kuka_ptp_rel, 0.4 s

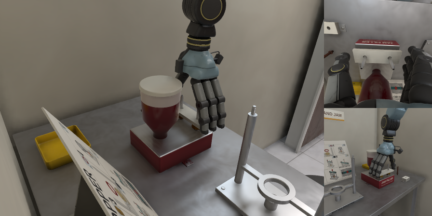R joints 18 37 18 107 -14 35 -108, 714 -32 902, 6 5 -100, -43 90 2, 152, tips 0 -92 176, 30 91 178, 0 89 178, -30 91 178. Torso joints 498. Camera 911 572 1268, -16 -85 -50, -98 18 1

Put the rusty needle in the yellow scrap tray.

PTP_REL {A1 0.42, A2 -1.16, A3 0.55, A4 -0.20, A5 0.44, A6 1.39, A7 -0.30}
GRIP(139.7)
SET_thumb({thumb_x 0.0, thumb_y 10.9, thumb_z -0.2})
SET_index({index_x 0.0, index_y -10.3, index_z 0.1})
SET_middle({middle_x 0.0, middle_y -11.1, middle_z 0.3})
SET_ring({ring_x 0.0, ring_y -11.2, ring_z 0.2})
